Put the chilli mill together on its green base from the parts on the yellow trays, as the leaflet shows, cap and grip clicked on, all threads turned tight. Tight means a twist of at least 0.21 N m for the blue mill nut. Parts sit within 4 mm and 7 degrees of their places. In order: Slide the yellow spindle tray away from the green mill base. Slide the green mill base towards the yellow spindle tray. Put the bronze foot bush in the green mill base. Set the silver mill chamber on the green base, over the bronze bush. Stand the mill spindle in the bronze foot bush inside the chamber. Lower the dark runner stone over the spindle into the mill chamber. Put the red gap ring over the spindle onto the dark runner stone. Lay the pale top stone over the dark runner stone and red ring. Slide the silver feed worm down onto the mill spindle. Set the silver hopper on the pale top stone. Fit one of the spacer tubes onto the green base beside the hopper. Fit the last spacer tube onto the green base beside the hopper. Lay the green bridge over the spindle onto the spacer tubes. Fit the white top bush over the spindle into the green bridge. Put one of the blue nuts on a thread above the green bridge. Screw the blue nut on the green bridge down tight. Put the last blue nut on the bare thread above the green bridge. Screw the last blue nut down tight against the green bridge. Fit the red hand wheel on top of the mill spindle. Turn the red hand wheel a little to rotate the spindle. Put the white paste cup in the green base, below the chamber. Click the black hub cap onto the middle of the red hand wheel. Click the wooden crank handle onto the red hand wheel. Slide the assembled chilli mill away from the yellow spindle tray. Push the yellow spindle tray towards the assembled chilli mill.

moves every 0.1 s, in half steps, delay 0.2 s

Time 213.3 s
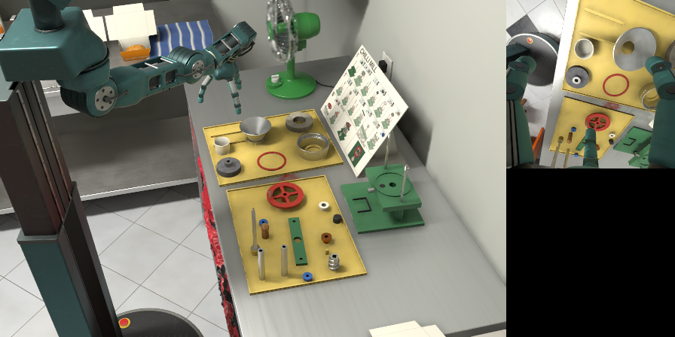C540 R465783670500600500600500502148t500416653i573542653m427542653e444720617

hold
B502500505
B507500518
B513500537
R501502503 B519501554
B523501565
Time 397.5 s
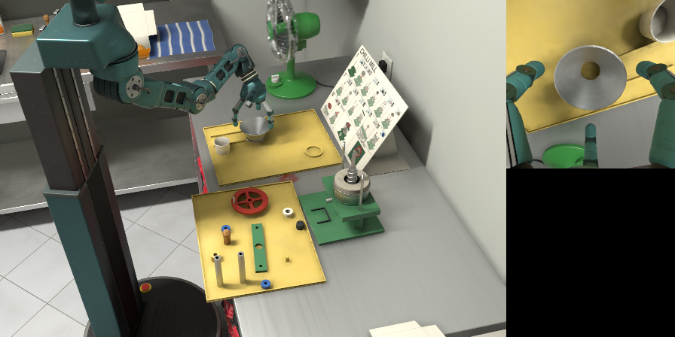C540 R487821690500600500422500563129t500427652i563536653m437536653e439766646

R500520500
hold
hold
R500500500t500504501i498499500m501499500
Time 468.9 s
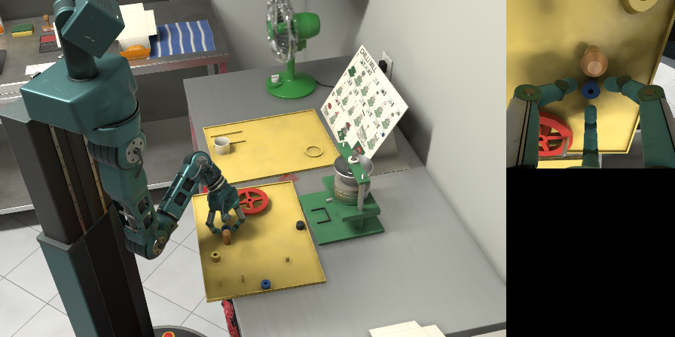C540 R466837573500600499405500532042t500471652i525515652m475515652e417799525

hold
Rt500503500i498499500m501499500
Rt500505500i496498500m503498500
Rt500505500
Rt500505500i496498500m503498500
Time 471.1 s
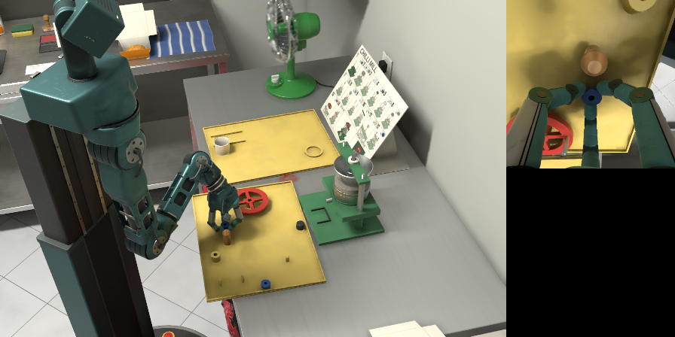C540 R466832573500600500405500532021t500484652i516509652m481511652e418799526

R500462500
R500480500500500500500
R500492500
hold
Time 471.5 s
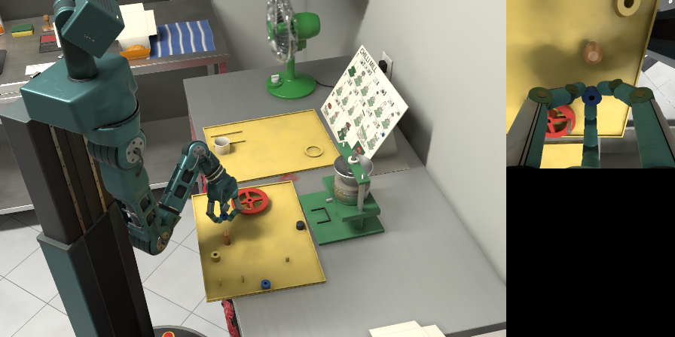C540 R466824573500600500405500532021t500484652i516509652m482511652e419799529

Ri488494494m513492493
B499500501
B494500509
B483500522
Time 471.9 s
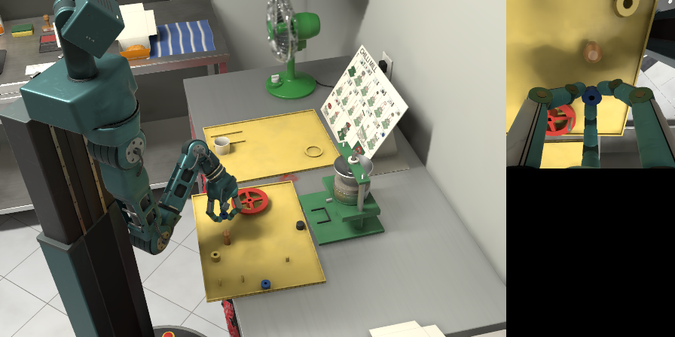C540 R465824573500600500405500532021t500484652i516509652m482511652e419799529

B470499539
B459498554
B450497565
R492498503 B444496571
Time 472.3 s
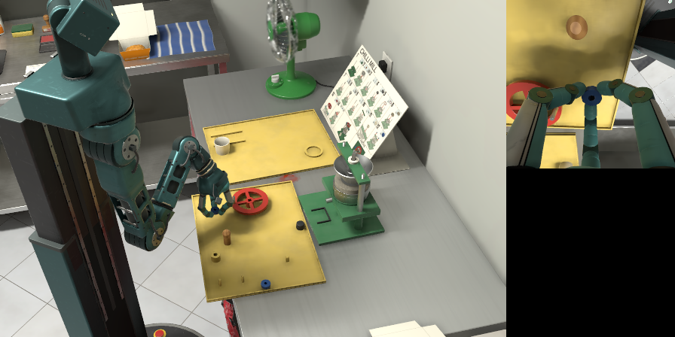C540 R452824584500600500403500523021t500484652i516509652m482511652e409799536

B442496574
B444496573
R501500498i488494494 B448497567
Ri488495494 B454497558
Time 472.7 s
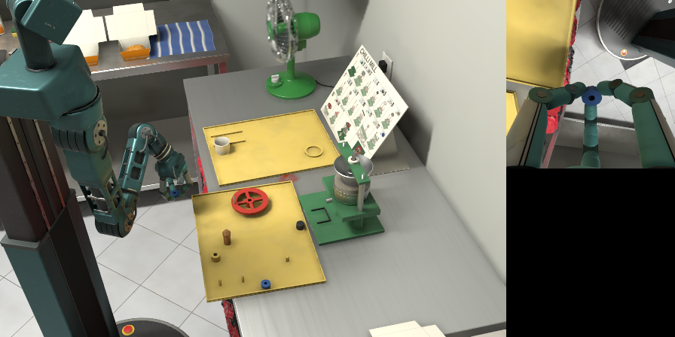C540 R416824602500600500400500502021t500484652i516509652m482511652e386799547

Ri488495494 B463498547
R504500498i488495494m513492493 B475499532
Ri488495494 B488499514
R508502497i488495494 B503500508
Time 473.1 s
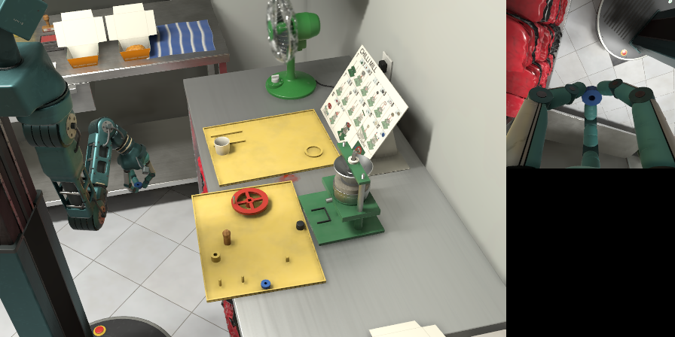C540 R391824611501600500401501488021t500484652i516509652m482511652e369799551

R510502498i488495494 B520500513
Rt500508496i489496495m512493494 B536500525
Rt500506498i492497497m509494496 B548501536
Ri492497497 B557502545
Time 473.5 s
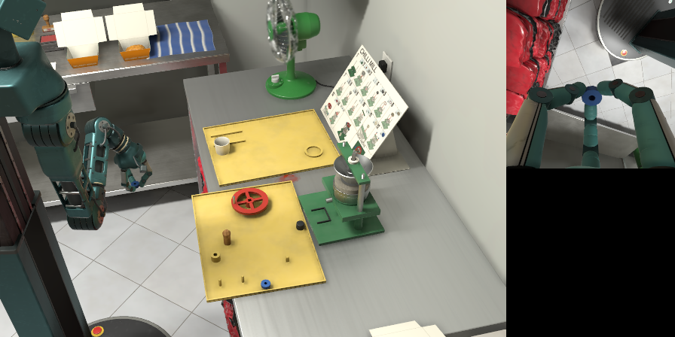C540 R395824612501600500401501485021t500484652i516509652m482511652e375799551

R501500501i491497496 B561503547
Rt500506497i491497496 B560502544
R498500501i491497496m509494495 B553502539
Ri491497497 B543501531
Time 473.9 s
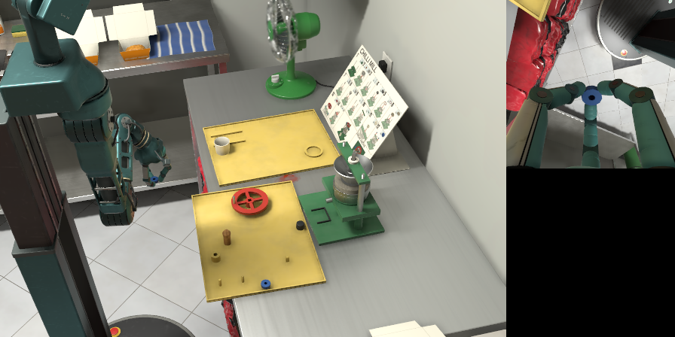C540 R410824618500600500404500472021t500483652i517510652m482511652e397799556

Ri491497496 B529501522
Ri491497496 B513500509
R496498498i491497496
Ri491497496
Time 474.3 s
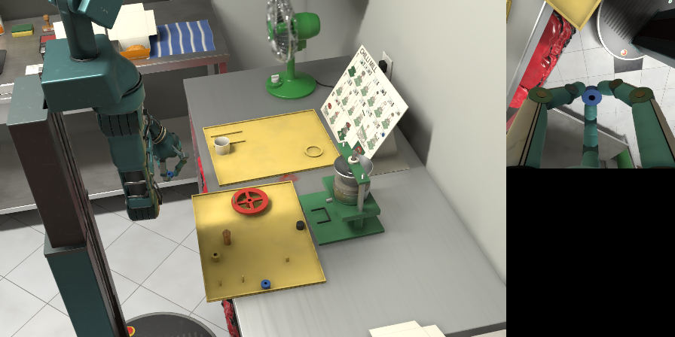C540 R418824623500600500406499466021t500483652i517510652m482511651e409799560

Ri491497496
Ri491497496
Ri491497496
Ri491497496
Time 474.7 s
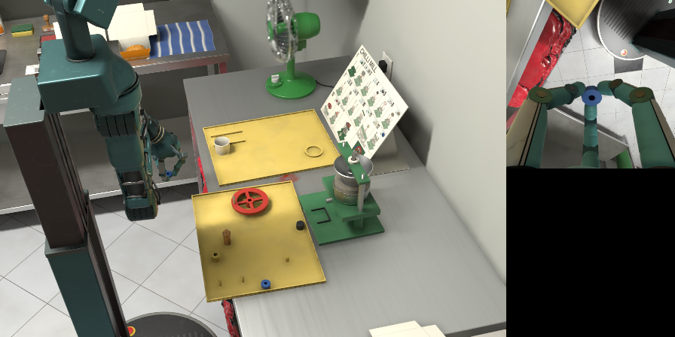C540 R417824623500600500406500466021t500483652i516510652m482511651e409799560

R497500499i491497496
Ri491497496
Ri492497496
Ri492497496
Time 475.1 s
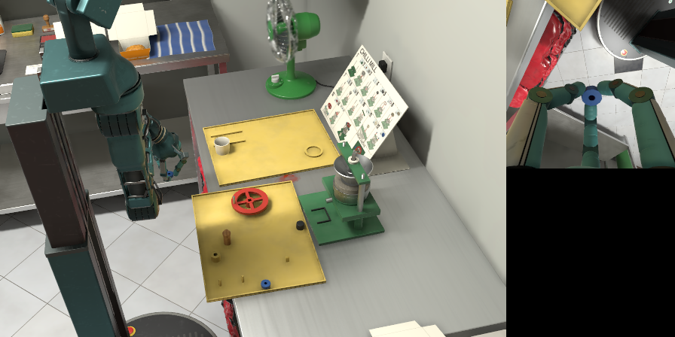C540 R418824623500600500406500466021t500483652i516510652m482511651e409799560

R510496508i492497497
R526486521i491497497
R545476535500502500500i491497497
R565468546500504500500i491497496
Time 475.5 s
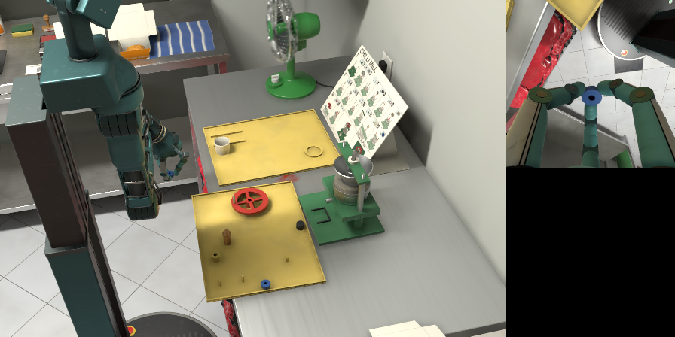C540 R420823624500600500406500466021t500483652i517510652m482511651e409799562

R581464552500504500500i491497496
R591462550i491497496
R594462543500504500500t500507497i491497496m510494495
R597462536t500508496i489496495m511493494
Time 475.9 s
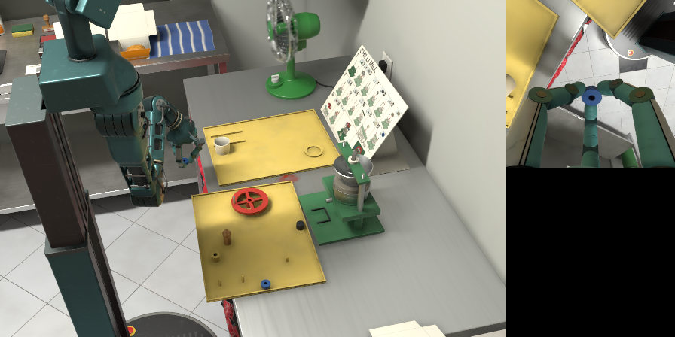C540 R435816634499600500405499468021t500483652i517510652m482511651e413796575

R598462531501504497500t499509496i488495495m512492494
R600464524i487495494m513492493
R602464519502504499500t500508497i489496496m511493495
R604466515t500506498i492498497m509494496
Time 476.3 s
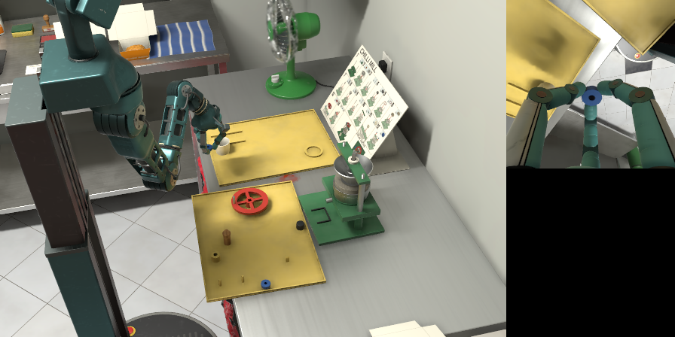C540 R456808641500600499404500471021t500484652i516509652m482511651e422790586

R604466507502504499500i492498497m509494496
R603466503t500507497i491497496m510494495
R604466497499504498500t500506497i491497497m509494496
R604468493i491497497m509494496
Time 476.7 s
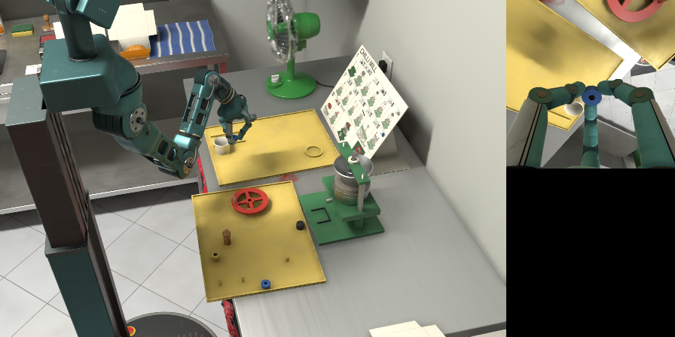C540 R477802643499600500404499473021t500483652i517510652m482511651e435784593

R602468487t499507496i490497495m510493495
R603468481502502499500t499509496i488496494m512492494
R604468476502504499500t500506497i491497496m509494495
R602468472502504499500i491497496m510493495
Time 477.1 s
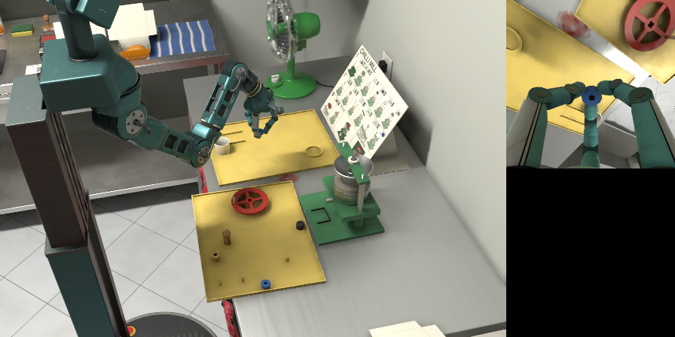C540 R498795641499600499403499475021t500484652i516509652m482511652e448776595

R599470467t499508496i489497495m511493494
R598470463501502497500t499509496i488496494m512492494
R597470459499504498500t499508496i489496495m511493494
R595470455t499506497i491497496m510493495
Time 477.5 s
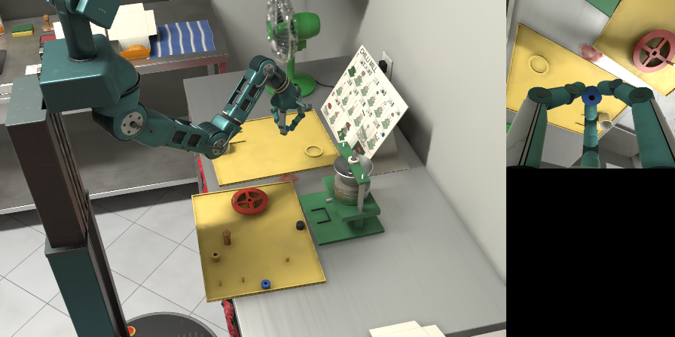C540 R519789634500600500403500477021t500484652i516509652m482511651e461767594

R595472451502504499500t499508497i490497496m511493495
R592472448t499509496i488496495m512492494
R589472443i487495494m513492493
R585472440499502498500t499509496i487495494m513492493
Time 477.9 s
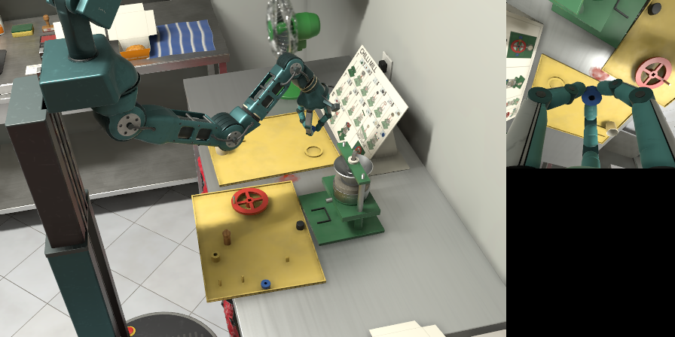C540 R539783624499600500402499479021t500484652i516509652m482511651e473757590

R572480447t499509496i487495494m513492493
R552494463t499509496i487495494m513492494
R529504478t499509496i487495494m513492494
R511504491t499506498i492498497m509494496
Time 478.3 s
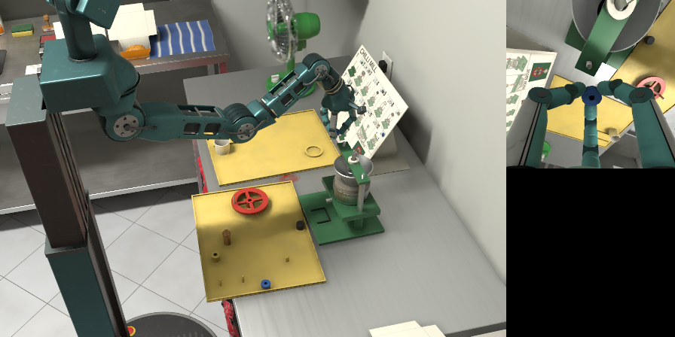C540 R554779614499600499402499480021t500484652i516509652m482511651e482747584

Ri492498497m510494496
Ri492498497
Ri492498496m510493495
R504500495i492498496m510493495
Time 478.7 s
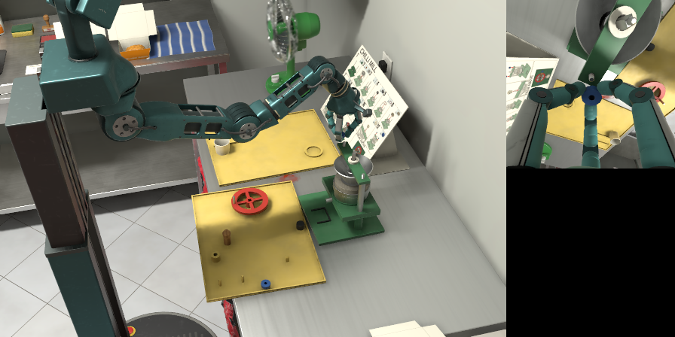C540 R555780613500600499402500480021t500483652i517510652m482511652e482746583

R514502486501502497500i491498497m510493495
R517506482i492498497m510493495
R513512487i492498497m510493495
R506516494i491498497m510493495
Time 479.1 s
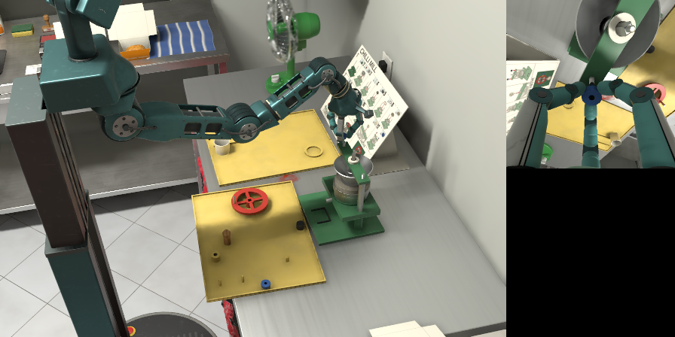C540 R557780610501600499402501481021t500483652i517510652m482511652e483746582

R502518499i491498497m510493495
R500516500i491498497m510493495
Ri491498496m510493495
Ri491498496m510494495
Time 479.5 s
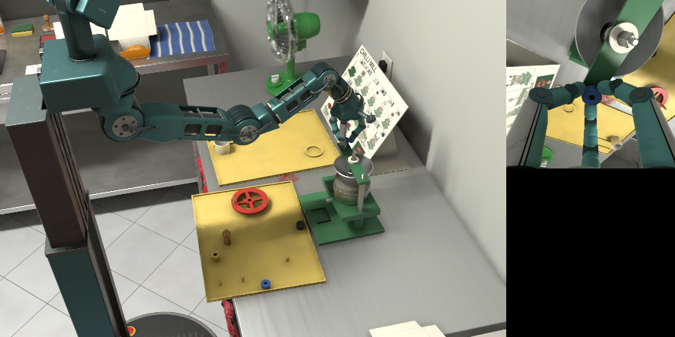C540 R558784610501600499402501481021t500483652i517510652m482511652e483747581

Ri491498496
Ri491498497
Ri491498497
R500502500500504500500i491498497
R500502500500528500500i491498496
R501502502500556500500i491498496
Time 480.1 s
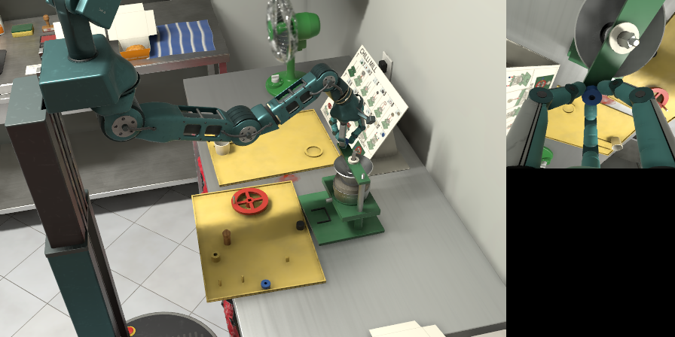C540 R558784610501600500402501482021t500484652i517510652m482511652e483747581

R501502502500572500500t499507497i490497496m510493495
R499502503500576500500t499508496i489497495m511493494
R499502503499574498500t499509496i487496495m512492494
R501502504499568498500t499508496i489496495m511493494
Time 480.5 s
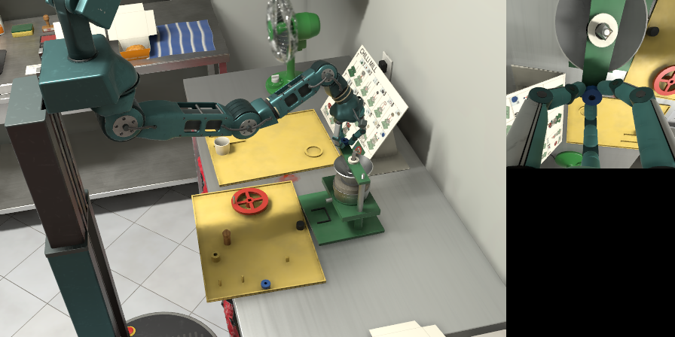C540 R558784609501600499404501526021t500484652i517510652m482510651e483742586

R501500504500546500500t500503498i495498498m505497498
R502500503502520499500t500499500i501500500m499500500
Rt500499500m499501500
R502502503500500500500t500498500i501501500m498501500
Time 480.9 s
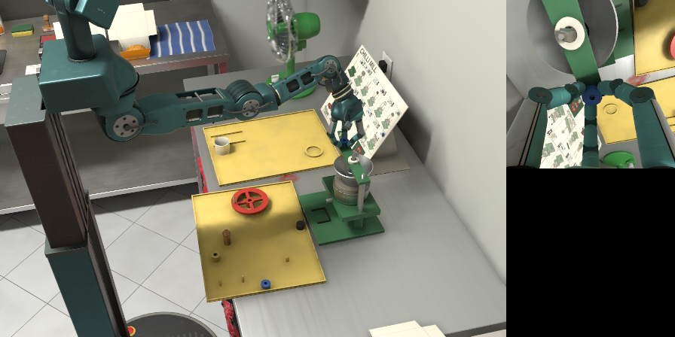C540 R558784609501600499418501557023t500483652i518510652m481511651e485731589

Rt500498500i501501500m498501500
Rt500495500i503502499m496502500
Rt500491501i506504500m494503501
Rt500492500i507504500
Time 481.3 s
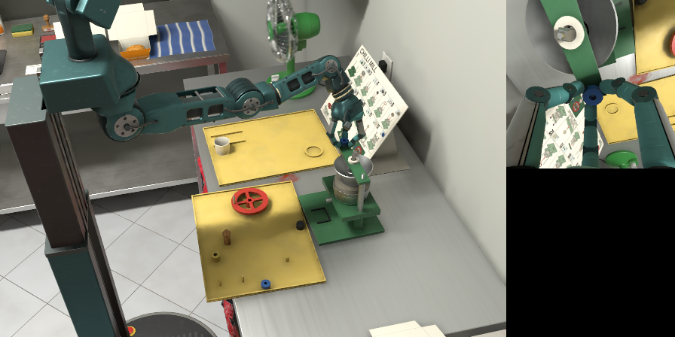C540 R558784610501600499418501557029t500480652i520512652m479512651e485730589

R500498500i504502501m498501501
Ri500500501
Ri499499500
hold
hold
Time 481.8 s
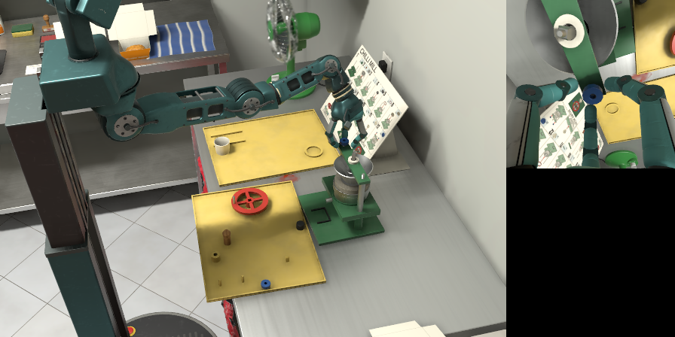C540 R558784610501600499418501557040t500472652i525514653m475514653e485730589

R500500500500472500500
R500500500500442500500
R499502498498424501500
R501500497498420501500
R516498499500440500500
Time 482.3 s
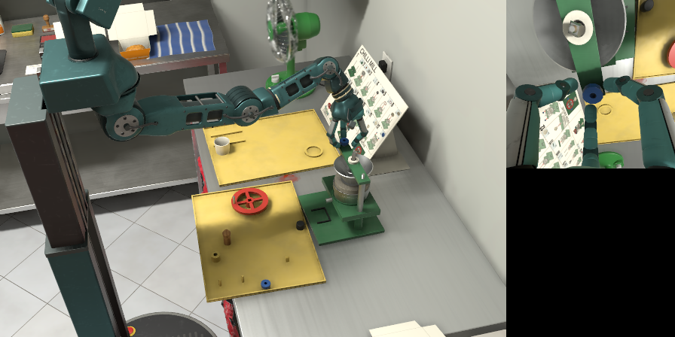C540 R558784610501600499406501534040t500472652i525514652m475514653e483741586

R540496499503472501500
R532494508
R492498517501500502500
R458502528
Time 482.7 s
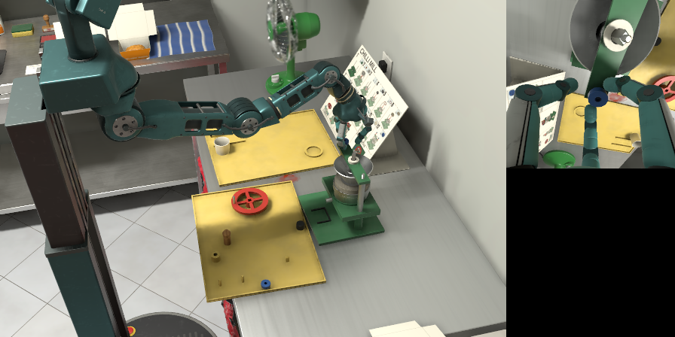C540 R563783610501600500400501500040t500472652i525514652m475514653e486736584

R446500531
R453500517i496498499
R476500482i495497499
R494502451i498499500
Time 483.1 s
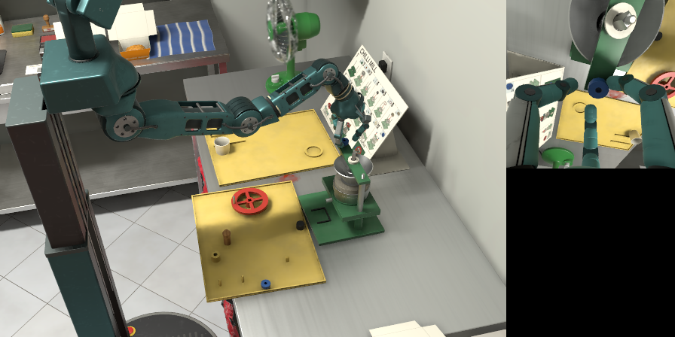C540 R556783614500600500400500500042t500472652i527515653m475514653e481746586

R502502438
R512504449i501500500
R527500487t500504499
R544496519t500501500
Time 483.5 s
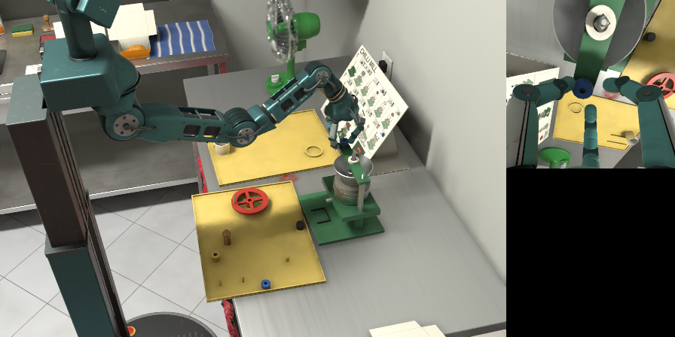C540 R554784606500600500400500500041t500470653i524514653m475514653e481751581

R552498535
R538500532m504498499
R497502528m503498499
R463500527
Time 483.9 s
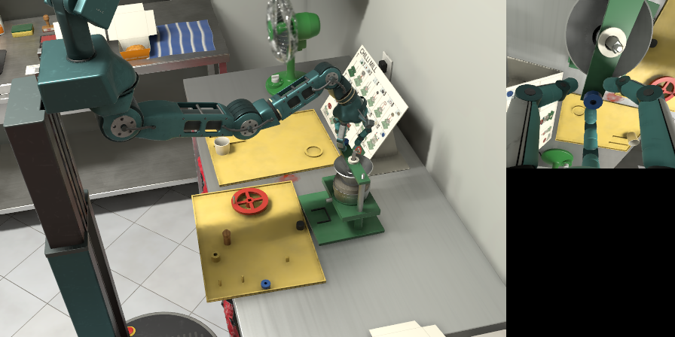C540 R562783609500600499400500500041t500472652i525514652m474515653e486736583

R445498530
R450500522
R472502490i495497499
R493504457i498499500
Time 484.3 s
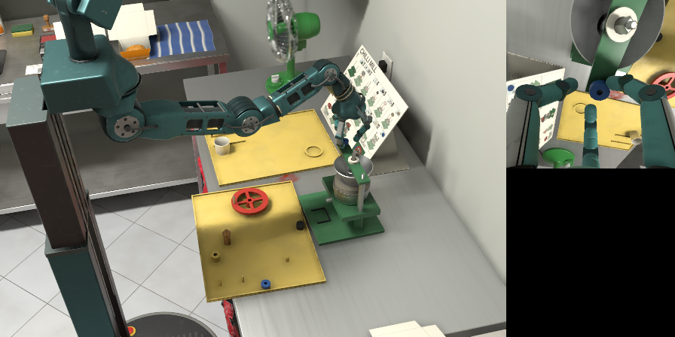C540 R556783614500600500400500500041t500472652i527515653m476514652e481746586

R502502438
R511502445
R525500481t500504499
R542496515t500501500
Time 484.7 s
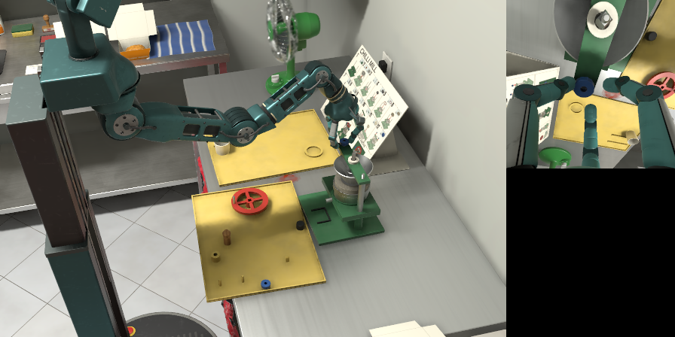C540 R554784607500600500400500500041t500470653i524514653m476514652e481751581

R551498533
R542500534
R503502529
R467500527
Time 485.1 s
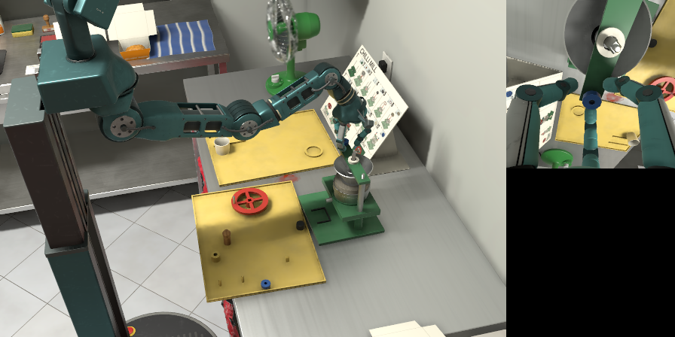C540 R562783609500600499400500500041t500472653i524514653m474515653e486736583

R445500530
R445500525i498499499
R468500495i496498498
R492502460i498499499
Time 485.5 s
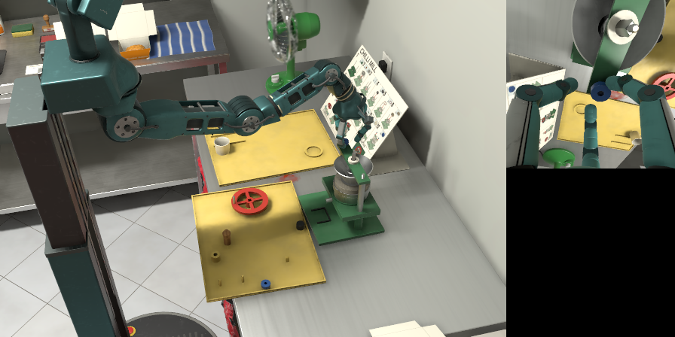C540 R556783614500600500400500500042t500472653i527516654m476514652e481746586

R504504437
R509504441t500502499
R523502477
R542496515
